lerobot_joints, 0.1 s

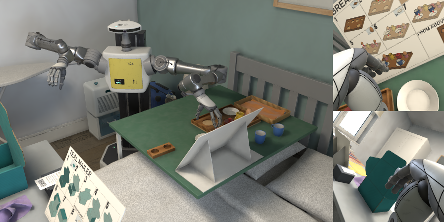R joints 144 109 -117 144 -128 61 -102, 497 -302 262, 58 -1 -81, 81 -2 58, 69, tips 12 8 134, 25 94 136, 7 93 135, -11 94 131. L joints 38 84 -30 118 53 -98 93, 585 530 110, 2 1 -100, -57 -82 -2, 104, tips 8 15 130, 24 -112 135, 7 -117 133, -11 -118 129. Torso joints 555. Base. Camera 2108 468 978, -88 -9 -47, -9 100 -1
{"right_j1.pos": 143.9, "right_j2.pos": 108.6, "right_j3.pos": -117.4, "right_j4.pos": 144.0, "right_j5.pos": -128.2, "right_j6.pos": 61.0, "right_j7.pos": -101.7, "right_grip.pos": 67, "right_thumb_x.pos": 11.6, "right_thumb_y.pos": 8.2, "right_thumb_z.pos": 134.0, "right_index_x.pos": 24.8, "right_index_y.pos": 93.9, "right_index_z.pos": 135.6, "right_middle_x.pos": 6.6, "right_middle_y.pos": 93.4, "right_middle_z.pos": 135.5, "right_ring_x.pos": -11.4, "right_ring_y.pos": 94.1, "right_ring_z.pos": 131.4, "left_j1.pos": 37.7, "left_j2.pos": 84.1, "left_j3.pos": -30.2, "left_j4.pos": 118.0, "left_j5.pos": 52.7, "left_j6.pos": -98.4, "left_j7.pos": 92.7, "left_grip.pos": 100, "left_thumb_x.pos": 8.2, "left_thumb_y.pos": 14.7, "left_thumb_z.pos": 130.4, "left_index_x.pos": 24.1, "left_index_y.pos": -112.5, "left_index_z.pos": 134.7, "left_middle_x.pos": 6.5, "left_middle_y.pos": -116.8, "left_middle_z.pos": 133.1, "left_ring_x.pos": -11.0, "left_ring_y.pos": -117.7, "left_ring_z.pos": 129.1, "t1.pos": 554.8, "forward.pos": 0.0, "left.pos": 0.0, "turn_left.pos": 0.0}

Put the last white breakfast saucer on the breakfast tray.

{"right_j1.pos": 144.0, "right_j2.pos": 108.7, "right_j3.pos": -117.3, "right_j4.pos": 144.1, "right_j5.pos": -128.2, "right_j6.pos": 61.0, "right_j7.pos": -101.8, "right_grip.pos": 67, "right_thumb_x.pos": 12.1, "right_thumb_y.pos": 8.5, "right_thumb_z.pos": 134.5, "right_index_x.pos": 24.8, "right_index_y.pos": 94.1, "right_index_z.pos": 135.6, "right_middle_x.pos": 6.6, "right_middle_y.pos": 93.6, "right_middle_z.pos": 135.5, "right_ring_x.pos": -11.3, "right_ring_y.pos": 93.9, "right_ring_z.pos": 131.4, "left_j1.pos": 40.0, "left_j2.pos": 78.1, "left_j3.pos": -34.5, "left_j4.pos": 114.2, "left_j5.pos": 47.8, "left_j6.pos": -101.0, "left_j7.pos": 95.3, "left_grip.pos": 100, "left_thumb_x.pos": 8.4, "left_thumb_y.pos": 14.9, "left_thumb_z.pos": 130.4, "left_index_x.pos": 24.4, "left_index_y.pos": -116.9, "left_index_z.pos": 132.3, "left_middle_x.pos": 6.5, "left_middle_y.pos": -116.6, "left_middle_z.pos": 132.4, "left_ring_x.pos": -11.0, "left_ring_y.pos": -117.7, "left_ring_z.pos": 129.1, "t1.pos": 554.8, "forward.pos": 0.0, "left.pos": 0.0, "turn_left.pos": 0.0}
